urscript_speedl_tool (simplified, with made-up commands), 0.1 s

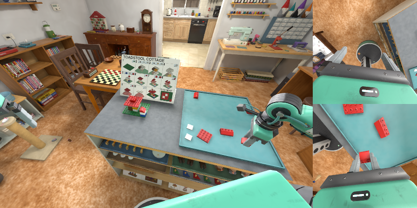R 401 460 257, 0 100 0, 56 0 83, 31. L -449 296 190, 0 100 -1, 81 0 58, 110. Base. Camera 561, 0 68 73, 100 0 0

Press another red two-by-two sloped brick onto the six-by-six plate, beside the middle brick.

right: speedl(in_tool([0.192, -0.004, -0.116, 0.03, 0.03, 0.35]), a=5)
right: rq_move(254)
left: speedl(in_tool([0.003, 0.002, 0.001, 0.00, 0.00, 0.00]), a=5)
left: rq_move(0)
set_base([0.000, 0.000, 0.00])
